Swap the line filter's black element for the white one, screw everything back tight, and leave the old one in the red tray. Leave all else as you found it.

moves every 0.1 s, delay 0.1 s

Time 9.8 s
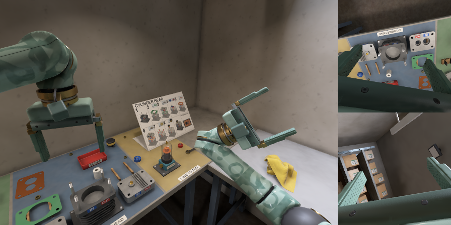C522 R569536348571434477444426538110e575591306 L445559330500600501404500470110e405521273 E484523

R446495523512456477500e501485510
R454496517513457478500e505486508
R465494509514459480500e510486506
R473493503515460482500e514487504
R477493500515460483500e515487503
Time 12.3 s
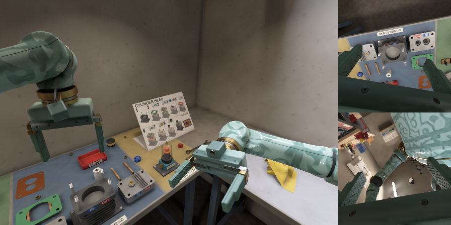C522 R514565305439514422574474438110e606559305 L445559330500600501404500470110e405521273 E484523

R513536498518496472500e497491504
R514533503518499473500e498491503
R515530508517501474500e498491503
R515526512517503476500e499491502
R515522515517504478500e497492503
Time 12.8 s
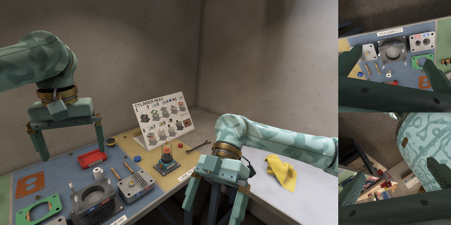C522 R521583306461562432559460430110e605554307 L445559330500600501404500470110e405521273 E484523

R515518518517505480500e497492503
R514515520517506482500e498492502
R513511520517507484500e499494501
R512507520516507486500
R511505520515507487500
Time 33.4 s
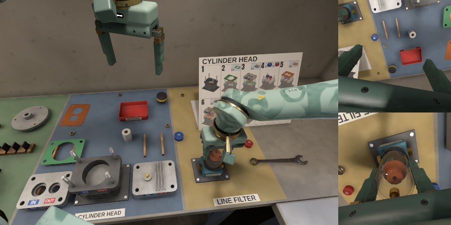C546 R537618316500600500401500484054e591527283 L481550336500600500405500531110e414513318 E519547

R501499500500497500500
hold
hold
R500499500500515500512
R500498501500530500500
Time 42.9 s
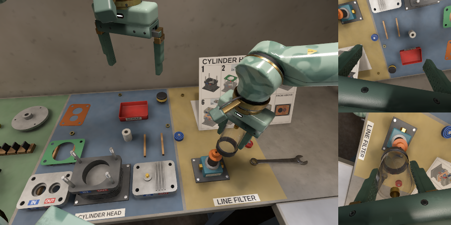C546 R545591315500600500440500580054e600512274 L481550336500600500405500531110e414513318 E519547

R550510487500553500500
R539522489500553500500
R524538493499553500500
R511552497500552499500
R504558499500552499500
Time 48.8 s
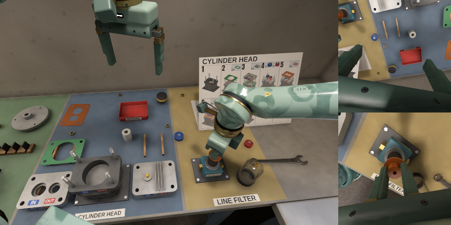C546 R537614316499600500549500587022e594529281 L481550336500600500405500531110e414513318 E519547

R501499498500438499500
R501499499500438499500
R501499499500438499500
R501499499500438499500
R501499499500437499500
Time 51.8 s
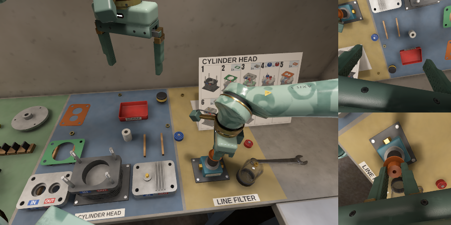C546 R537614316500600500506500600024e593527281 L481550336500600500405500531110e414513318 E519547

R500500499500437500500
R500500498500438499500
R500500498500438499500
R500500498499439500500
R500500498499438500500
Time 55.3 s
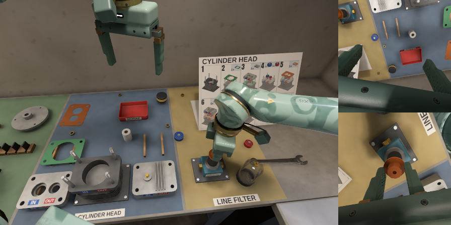C546 R537614316500600500466500406034e598544279 L481550336500600500405500531110e414513318 E519547

hold
hold
R500500500500485500466
R500500500500469500500e499489502
R500499499500453500500
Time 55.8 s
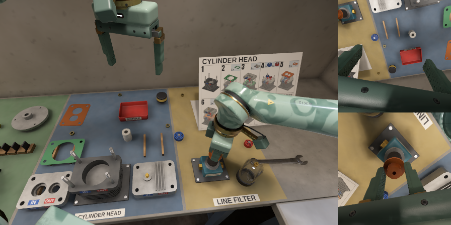C546 R537614316500600499458500409034e598545279 L481550336500600500405500531110e414513318 E519547

R499499499500443500500
R499499499500438500500
R499499498500437500500
R500499498499439500500
R500499498499439500500
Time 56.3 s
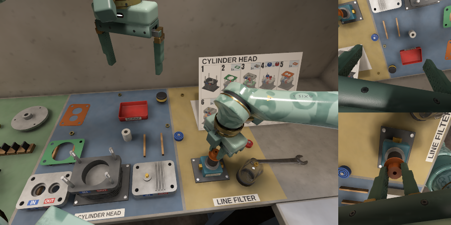C546 R537614316500600500557500418024e597537280 L481550336500600500405500531110e414512318 E519547

R500499498500437500500
R500499498500438499500
R500499498499438499500
R500499498499438499500
R501499498499437500500
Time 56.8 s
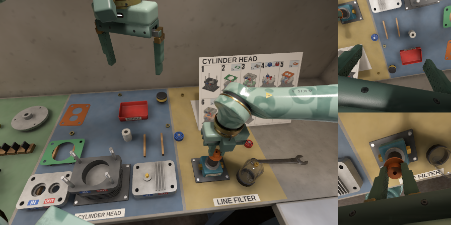C546 R537614316500600500599500515024e595532281 L481550336500600500405500531110e414512318 E519547

R501499498500438500500
R501499498500439499500
R501499498500439499500
R501499498499438499500
R501499498499437499500
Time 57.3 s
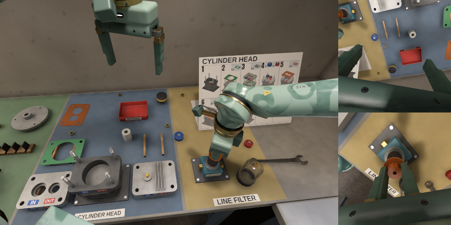C546 R537614316499600500529500596024e593527281 L481550336500600500405500531110e414512318 E519547

R501499499500438500500
R501499499500437500500
R501499499500438500500
R501499499500438499500
R501499499500438499500
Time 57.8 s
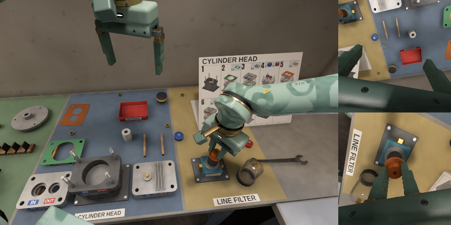C546 R537614316499600500426499567023e591524282 L481550336500600500405500531110e414512318 E519547

R501499499500438499500
R501498499500440500500
R501498499499449499511
R500498500500481499500
R500498500500517500500
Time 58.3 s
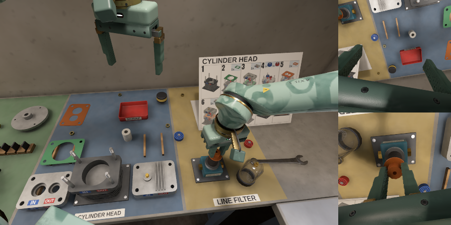C546 R537614316500600500405500469034e590521282 L481550336500600500405500531110e414512318 E519547

R500498499500544500500
R500499500500556500500
R500500500500561500500
R500500499501562500500
R500499499501563500500
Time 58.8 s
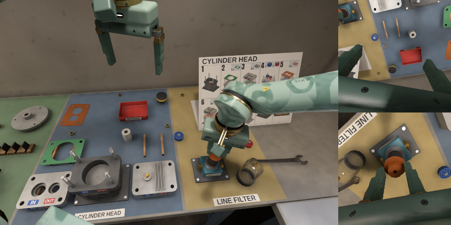C546 R537613316500600500404500527034e591523282 L481550336500600500405500531110e414512318 E519547

R500499500500562500500
R500500500500563500500
R500500499501562500500
R499500499501562500500
R500500499500562500500
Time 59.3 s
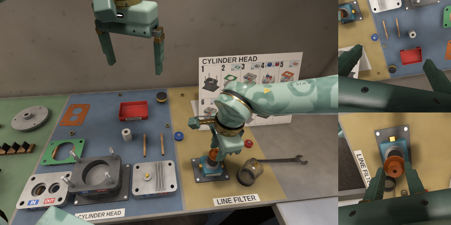C546 R537613316500600500494500600034e593526281 L481550336500600500405500531110e414512318 E519547

R500500500500563500500
R500499500501563500500e503505499
R500499500501562500500
R500500499500562500500
R500500499500562500500
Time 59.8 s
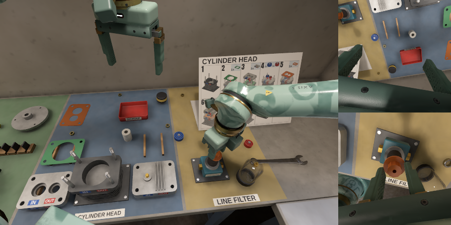C546 R537613316500600500587500548034e594529281 L481550336500600500405500531110e414513318 E519547

R500500500501561500500
R500500500501562500500
R500500499500562500500
R500500499500563500500
R500500499500562500500
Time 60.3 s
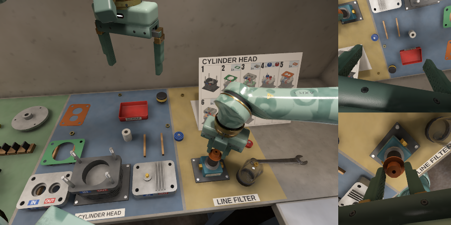C546 R537613316500600500582500443034e597535280 L481550336500600500405500531110e414513318 E519547

R500499500500562500500
R500500500500561500500
R500501499500559500500e501510499
R499501499500551500466
R499500499500519499500
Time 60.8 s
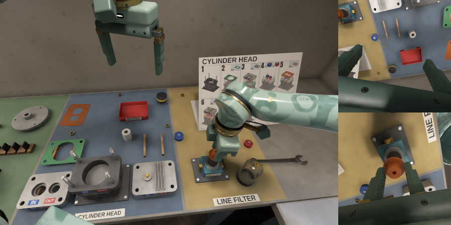C546 R537614316500600500485500401034e598541279 L481550336500600500405500531110e414513318 E519547

R500500499500483499500
R500499499500455500500
R500499499500443500500
R500499499500438500500
R500498498499437500500
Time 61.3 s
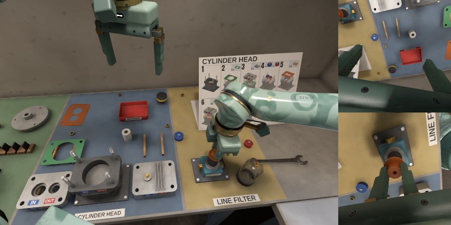C546 R537614316500600500515500401022e597539280 L481550336500600500405500531110e414513318 E519547

R500498498500438500500
R500497498500438500500
R500497498499438499500
R500496498499438499500
R500496498499438500500
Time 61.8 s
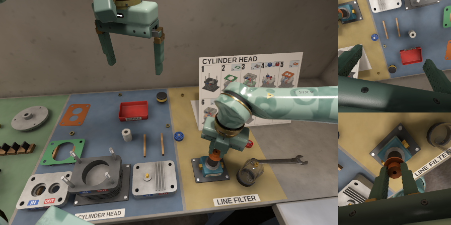C546 R537614316500600500596500471022e596533280 L481550336500600500405500531110e414512318 E519547

R500496498499438500500
R501496498500437499500
R501496498500437499500
R501496498499438499500
R501496498499438499500
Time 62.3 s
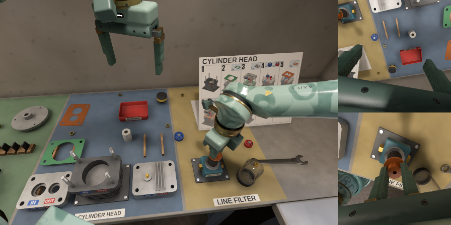C546 R537614316500600500567500574022e594528281 L481550336500600500405500531110e414512318 E519547

R501496498500439499500
R501495498500438500500
R501495499500437499500
R501496499500438499500
R501495499500439499500
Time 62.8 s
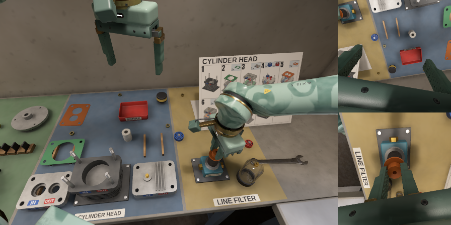C546 R537614316500600500462500593022e592524281 L481550336500600500405500531110e414512318 E519547

R501495499500439499500
R501495499500438499500
R501495499500438500500
R501495499500441500500
R501495499500447499500
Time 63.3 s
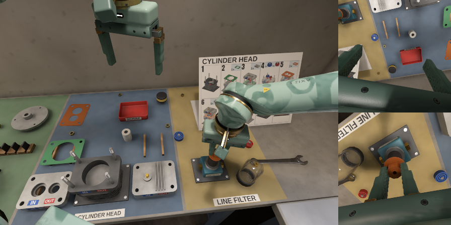C546 R537614316499600500400499507022e591522281 L481550336500600500405500531110e414512318 E519547

R500495499500466499500
R500498500
R500500500500498500500
hold
R500498499500501500500
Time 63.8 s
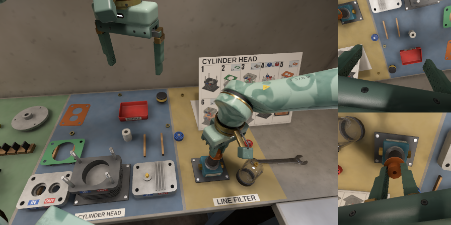C546 R537613316500600500410500457022e590520282 L481550336500600500405500531110e414513318 E519547

R500491499500506500500
R501482499500511500500 L501500499500501500460
R505474498500514500500 L507506497500504500460
R512471496500514500500 L515514494500508500460
R527477491500515500500 L526524490500511500483
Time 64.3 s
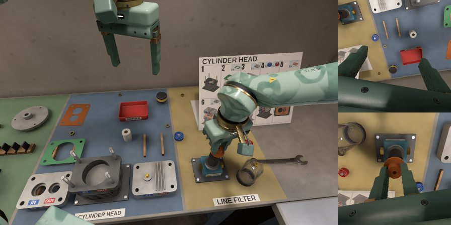C546 R538606316500600500405500469022e592516280 L483551336500600500406500534077e415513319 E519547

R542487485500514500500 L535531487500511500500
R555494481499514500500 L542538485500511500500
R561498479499514500500 L544541484500511500500
R562500478499514500500 L544542484500511499500e540530512
R562500478500515500500e541503456 L545542483500511499500e543534510
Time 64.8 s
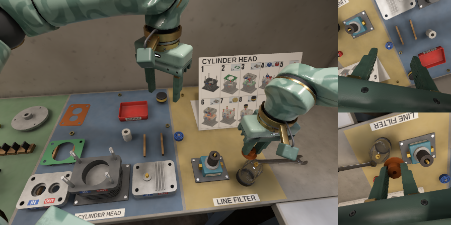C546 R560599309500600500400500494022e609511266 L500568330499600500414499551060e429522326 E519547

R559500479500515500500e538512455 L546542483501511499500
R554501481499514499500e533517457 L546542484501511499500
R542500486499514499500e523514466 L545541484500511499500
R529500490500513499500 L544543484500511499500
R515499495500508499500 L539542486500510499500
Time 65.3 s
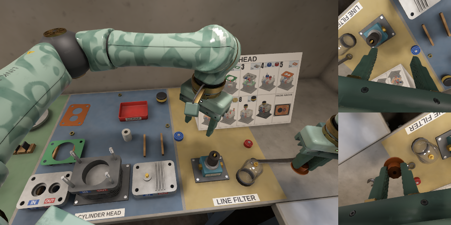C546 R589600299499600500402499521022e627516244 L524590322500600500426500567060e452540328 E519547

L532539489501510499500
L519532493501511499500
L509525497501511499500
L502513500
L500504500500502500500
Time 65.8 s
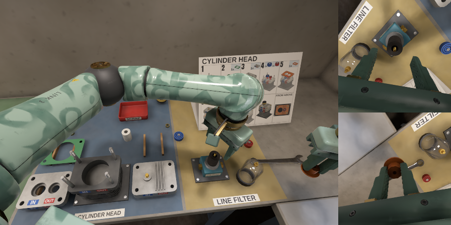C546 R593599298500600500404500528022e629517241 L538609317500600500441500580060e466554324 E519547

hold
hold
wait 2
R499500500
R499500501 L499499500
hold
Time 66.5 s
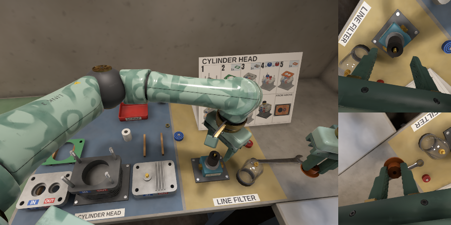C546 R593599298500600500404500528022e629517241 L538610317500600500442500582060e467555323 E519547

hold
L500499499
hold
R500499499500501500500 L500503499
L499511499500500499500
L499520499501500498500
L499527500
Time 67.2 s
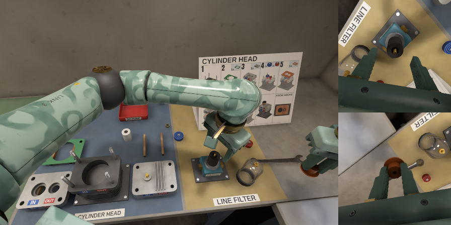C546 R593599298500600500404500528022e629517241 L538612317500600500442500581060e466556323 E519547

L500527500501500499500
R500500500 L500522500501500499500
L500514500501500499500e497514495
L499506499e497508497
L499502499500500499469
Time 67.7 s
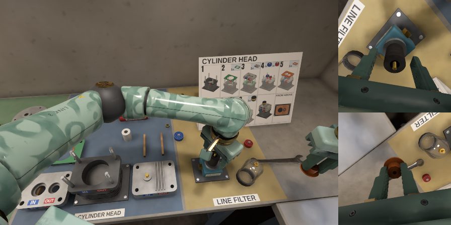C546 R593599298500600500404500528022e629517241 L538623317502600502442500582060e465564321 E519547

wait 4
L500499500500500500495
hold
hold
hold
L500490499501495500500
L500479500501489500500
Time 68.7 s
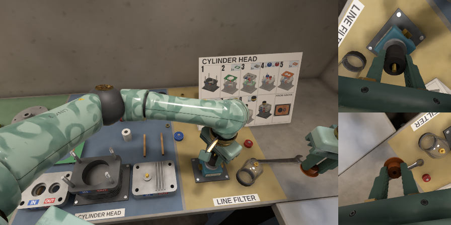C546 R593600299500600500404500528022e629517242 L538624317503600502442500581032e465565320 E519547

L500466500500487500500
L499458500499487500500
L496459503500487501500
L491466507500487501500
L482480515500487500500
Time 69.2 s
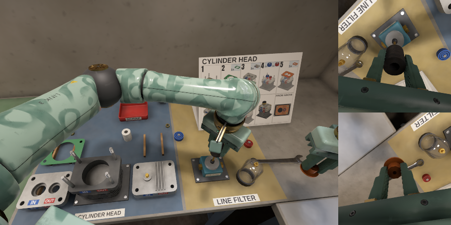C546 R593600299500600500404500528022e629517242 L538609317503600503427500569032e465553324 E519547

L472491524500487500500
L462499532499487500500e463500506
L456502537499487500500e458503504
L453504540500486500500e455504501
L454504540501487501500
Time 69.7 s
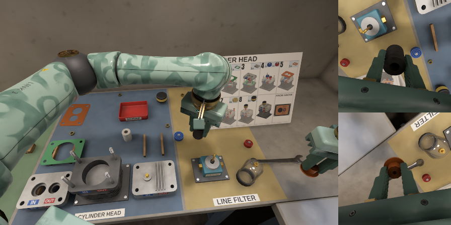C546 R593600298500600500404500528022e629517241 L524602329502600503413501550032e449548328 E519547

L453503541501487501500
L453503541500487501500
L453503540500487500500
L453504540500487500500
L453504541500487500500
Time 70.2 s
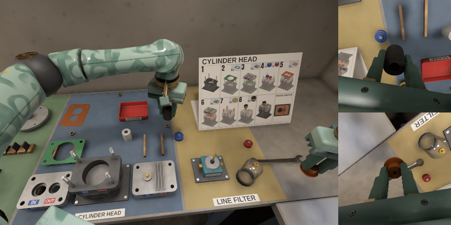C546 R593600299500600500404500528022e629517242 L497604352501600503403500525032e429549326 E519547

L453503541501487500500
L453503541501486500500
L454505539501486501500
L457512536500487501500
L463520532501488500500
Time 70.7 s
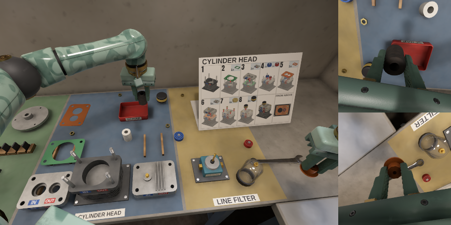C546 R593600299500600500404500528022e629517242 L475606371501600503400501503032e419549323 E519547

L473531524501493500500
L482537515
L491534507
L498524503501500500500
L501512500
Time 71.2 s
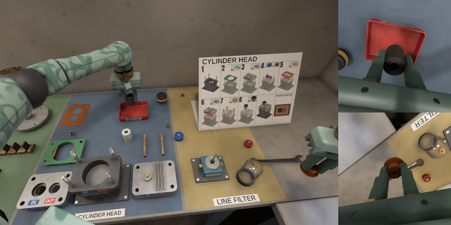C546 R593600299500600500404500528022e629517242 L459622385500600503401500490032e421556322 E519547

L501504499
hold
hold
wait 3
L501499499
hold
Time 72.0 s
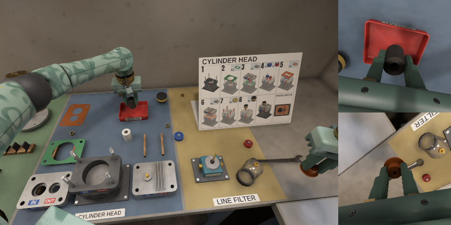C546 R593600299500600500404500528022e629517242 L459625385500600504401500490032e422557322 E519547

hold
hold
L501510501
L501520502
L501525501
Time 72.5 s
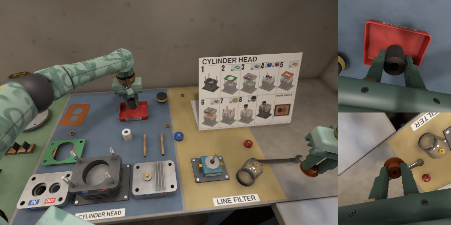C546 R593600299500600500404500528022e629517242 L460628385500600503401500490032e423558322 E519547

L500524501
L500519500
L499512499
L500506499
L499502500500500500520
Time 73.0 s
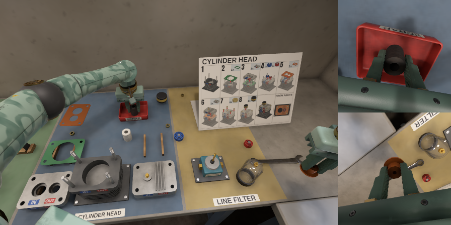C546 R593600299500600500404500528022e629517242 L460637385500600504401500490032e427563322 E519547

hold
hold
hold
hold
hold
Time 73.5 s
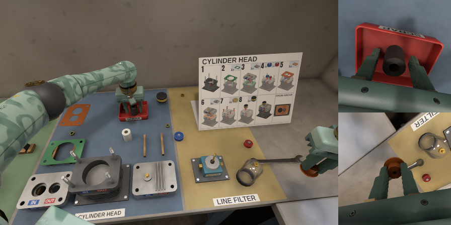C546 R593600299500600500404500528022e629517242 L460638385500600504401500490052e428564322 E519547

hold
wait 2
L500490499500501500500
L500479499500503500500
L500464500499504500500
L500453499499504500500
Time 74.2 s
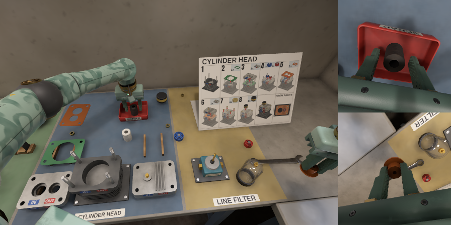C546 R593600299500600500404500528022e629517242 L460634385500600504400500492052e426562322 E519547

L500448495499504500500
L499450488499504500500
L499459475499505500500
L498471463499505500508
L497485450498504500500
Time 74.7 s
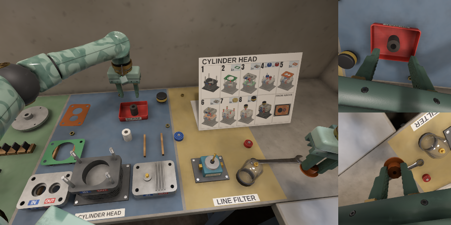C546 R593600299500600500404500528022e629517242 L460610380500600503400500499052e416552321 E519547

L497496443498504500500
L498509446498504500500
L498520454498504500500
L499532468498504500500
L499538480498504500500
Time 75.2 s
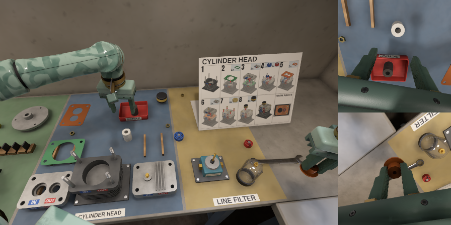C546 R593600299500600500404500528022e629517242 L459610355500600502400500507060e400550313 E519547

L500534490499504500500
L500524496499504500500
L500513499
hold
hold
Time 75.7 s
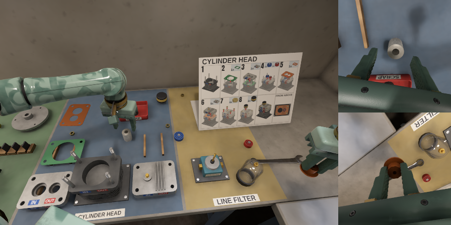C546 R593600299500600500404500528022e629517242 L459625350500600500401500514060e400556311 E519547

hold
L499507500
L498515501
L498524501
L499528501
L500526499
